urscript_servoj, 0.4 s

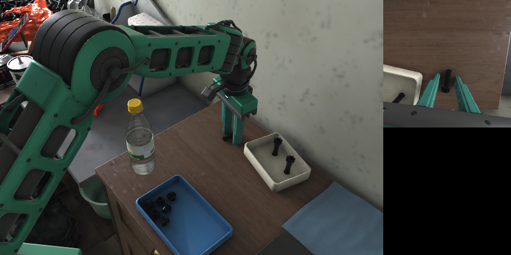R joints -58 46 -5 74 -4 57 22, 678 552 13, 4 3 -100, -59 81 0, 38. Camera 636 -154 720, -7 71 -70, 99 10 0
servoj([-1.0174, 0.8009, -0.0830, 1.2866, -0.0625, 0.9995, 0.3887])
rq_move(180)

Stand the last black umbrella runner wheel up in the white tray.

servoj([-1.0166, 0.8025, -0.0839, 1.2863, -0.0663, 0.9984, 0.3820])
rq_move(255)
